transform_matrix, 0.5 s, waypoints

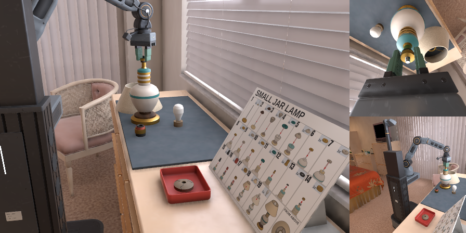R 240 -447 296, 0 0 -100, 54 84 0, 29. Base. Camera -1107 -350 498, 93 -16 -33, -17 -99 0
matrix: -0.843 0.539 0.001 0.240 0.539 0.843 -0.001 -0.447 -0.001 0.000 -1.000 0.296; gripper: 0.029
base: 0.000 0.000 0.000

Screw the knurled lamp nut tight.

matrix: 0.199 0.980 0.000 0.240 0.980 -0.199 -0.001 -0.446 -0.001 0.000 -1.000 0.296; gripper: 0.020
